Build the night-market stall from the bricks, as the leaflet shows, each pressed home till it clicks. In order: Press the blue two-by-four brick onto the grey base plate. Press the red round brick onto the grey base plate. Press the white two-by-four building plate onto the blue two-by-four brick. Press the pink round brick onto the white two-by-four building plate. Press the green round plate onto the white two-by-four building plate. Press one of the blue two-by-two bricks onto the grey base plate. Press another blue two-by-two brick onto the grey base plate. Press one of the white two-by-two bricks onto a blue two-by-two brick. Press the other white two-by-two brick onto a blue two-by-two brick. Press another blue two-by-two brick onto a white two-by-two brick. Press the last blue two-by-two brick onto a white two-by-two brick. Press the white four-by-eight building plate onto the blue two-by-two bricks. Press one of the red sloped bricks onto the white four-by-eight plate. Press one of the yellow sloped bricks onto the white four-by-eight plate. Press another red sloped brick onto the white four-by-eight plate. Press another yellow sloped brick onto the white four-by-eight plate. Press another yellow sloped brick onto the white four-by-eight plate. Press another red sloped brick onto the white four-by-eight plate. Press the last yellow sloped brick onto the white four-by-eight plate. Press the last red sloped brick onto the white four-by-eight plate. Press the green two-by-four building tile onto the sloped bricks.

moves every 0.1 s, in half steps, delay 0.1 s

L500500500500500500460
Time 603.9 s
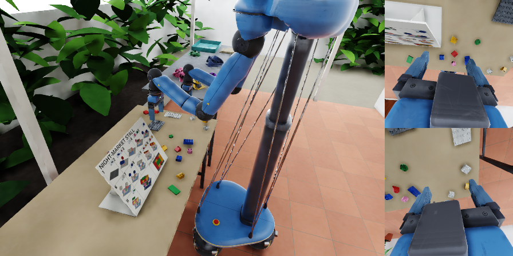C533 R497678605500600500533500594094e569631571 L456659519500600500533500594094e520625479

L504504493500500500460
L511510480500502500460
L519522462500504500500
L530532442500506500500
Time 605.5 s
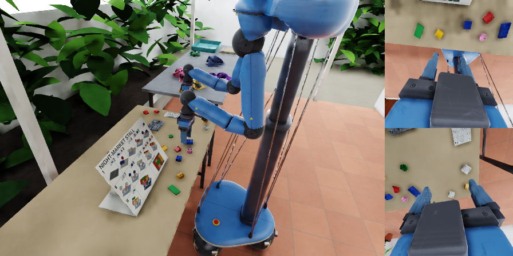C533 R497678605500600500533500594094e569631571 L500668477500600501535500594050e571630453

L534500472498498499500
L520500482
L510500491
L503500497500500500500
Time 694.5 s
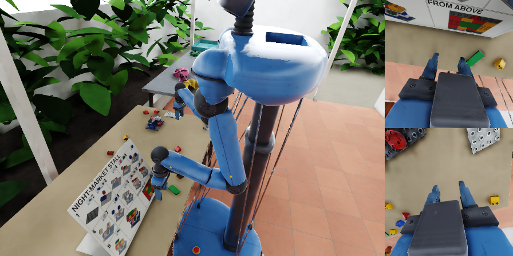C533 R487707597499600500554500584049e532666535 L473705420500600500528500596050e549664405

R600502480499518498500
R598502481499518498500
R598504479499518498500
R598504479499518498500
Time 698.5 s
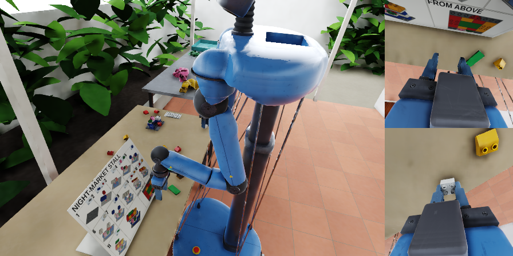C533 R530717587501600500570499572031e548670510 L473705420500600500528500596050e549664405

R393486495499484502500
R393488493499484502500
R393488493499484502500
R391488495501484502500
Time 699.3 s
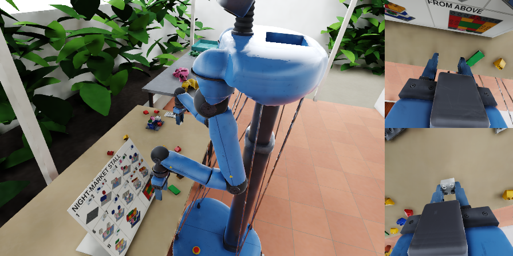C533 R483710584501600500551500586031e536668527 L473705420500600500528500596050e549664405

R393488495500484500500
R395488494498484501500
R400488495499484502500
R410492497501486502500
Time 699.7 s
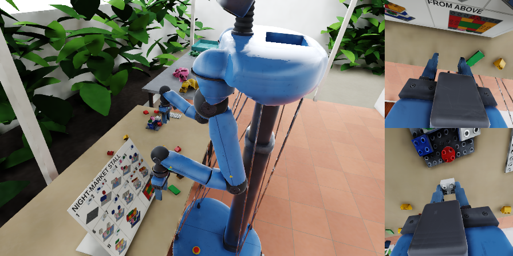C533 R462708583502600500541500591031e520664535 L473705420500600500528500596050e549664405

R425498497501490502500
R441504497501492502500
R458510498501494502500
R477514500
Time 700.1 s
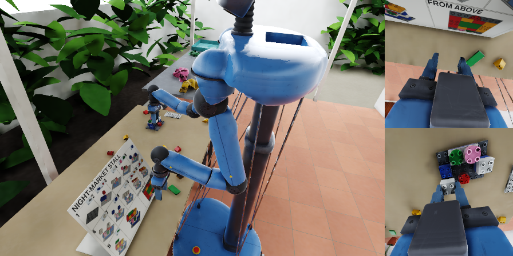C533 R443707582501600500532500595031e508658539 L473705420500600500528500596050e549664405

R494514500500498500500
hold
R500500500
hold
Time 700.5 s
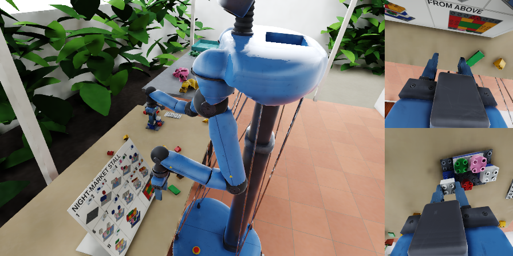C533 R439710581501600500530500596031e506656540 L473705420500600500528500596050e549664405

R500500500
hold
R500508500
R501514502
R501514502
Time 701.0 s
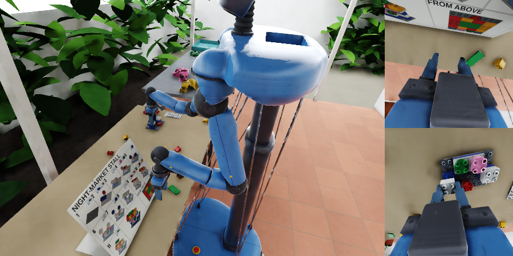C533 R438711581501600500530500596031e506656540 L473705420500600500528500596050e549664405

R500512500
R499510502
R497506505
R497504505
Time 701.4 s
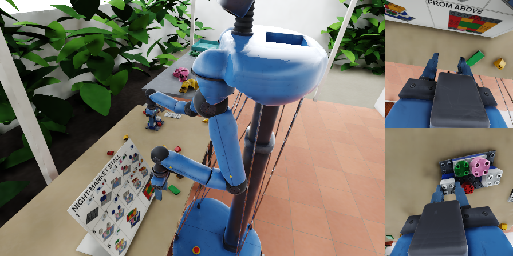C533 R438714582501600500530500596031e506656540 L473705420500600500528500596050e549664405

R499508502501502502500
R500516500
R502522499
R502522499
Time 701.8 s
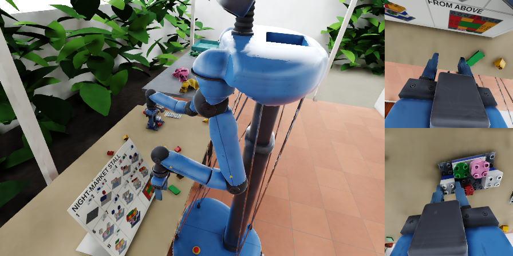C533 R438715582500600500530500595031e506656541 L473705420500600500528500596050e549664405

R502518499499500498500
hold
hold
R502510499
R502502499499500498512
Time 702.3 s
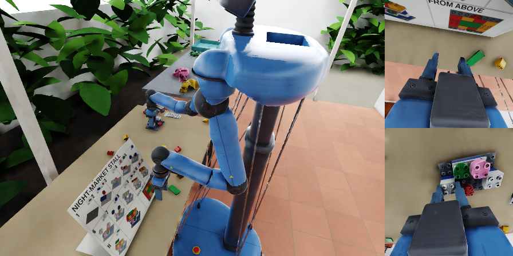C533 R438716582500600500530500595031e506656541 L473705420500600500528500596050e549664405

hold
hold
hold
R502494499
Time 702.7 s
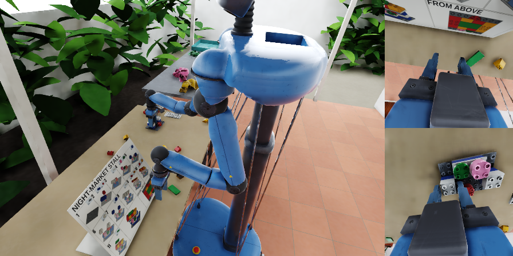C533 R438716582501600500530500595043e506656541 L473705420500600500528500596050e549664405

R500480500
R498466494
R487462466500502500500
R477466434500506500506
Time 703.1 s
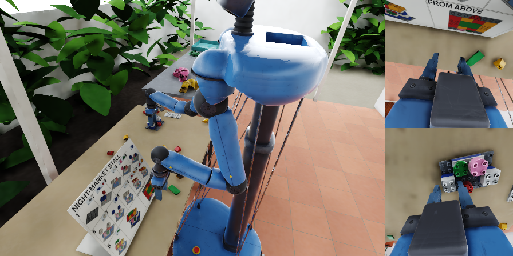C533 R438712582501600500530500595043e506656540 L473705420500600500528500596050e549664405

R469478413500508500500
R465492406498508501500
R464500402498508501500
R464502402500508500500
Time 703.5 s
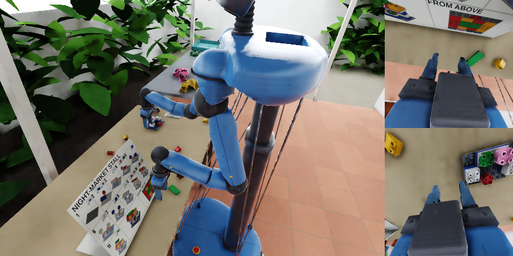C533 R432707564500600500535500594049e504657533 L473705420500600500528500596050e549664405

R464504402500508500500
R464502402498508501500
R464500402498508501500
R464502402500508500500
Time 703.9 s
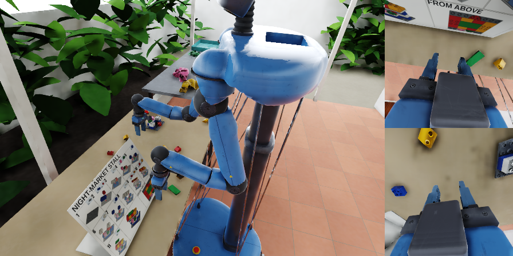C533 R424708542500600500541500591049e501657525 L473705420500600500528500596050e549664405

R466502401500508500500
R467500403499508502500
R465504406499508502500
R467506412500508500500
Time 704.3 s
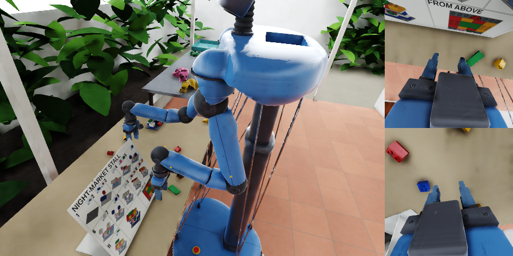C533 R416708520500600500547500588049e496654517 L473705420500600500528500596050e549664405

R473512427500506500500
R482518447498504501500
R490520471498504501500
R495516489
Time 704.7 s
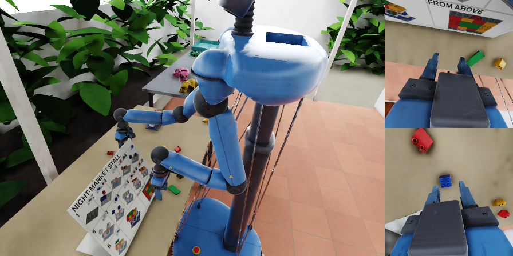C533 R410711504500600500551500586049e490649510 L473705420500600500528500596050e549664405

R499510498
hold
hold
hold
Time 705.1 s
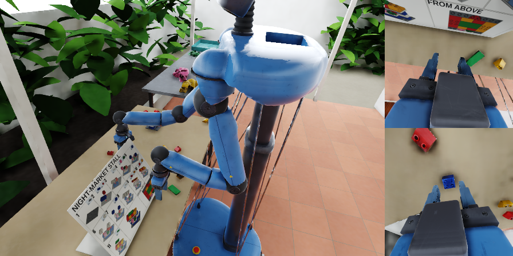C533 R410713502500600500552500585049e489649510 L473705420500600500528500596050e549664405

R500518500500498500500
R500534500500496500500
R500534500
R500524500
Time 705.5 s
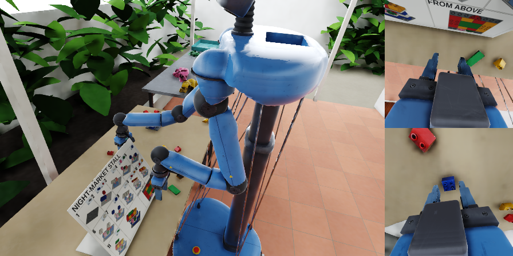C533 R410717502500600500551500586049e489648510 L473705420500600500528500596050e549664405

R500516500
R500510500
hold
hold
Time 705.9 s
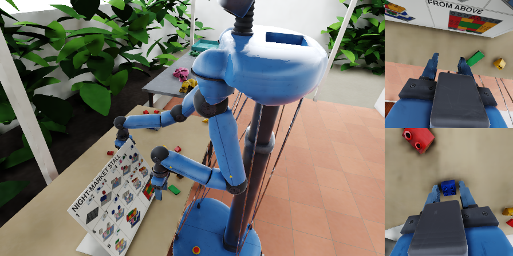C533 R410722502500600500551500586049e488648510 L473705420500600500528500596050e549664405

R500500500501500502460
R500500500500500500460
R502500499500500500460
R500498500500500500460
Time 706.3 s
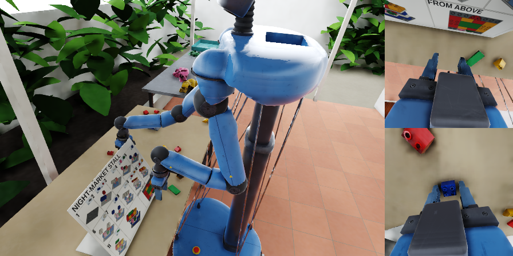C533 R410722502500600500551500586046e488648510 L473705420500600500528500596050e549664405

R500500500500500500468
R500500500
hold
hold
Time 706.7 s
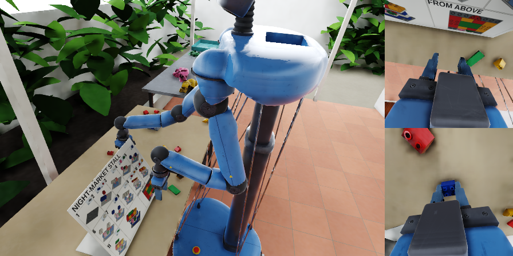C533 R410722502500600500551500586031e488648510 L473705420500600500528500596050e549664405

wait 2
R503484505
R506470515500498500500
R515468542500496500500
R524472570500496500500
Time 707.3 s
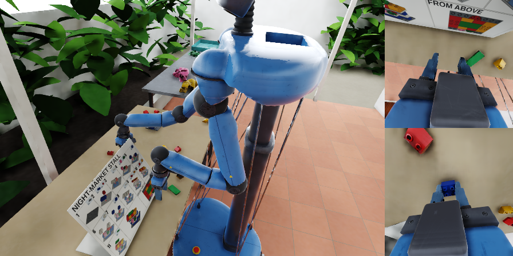C533 R411718505499600500550500587031e490649510 L473705420500600500528500596050e549664405

R530478585500496500500
R532484591500494500500
R531486593501494498500
R531488593501494498500
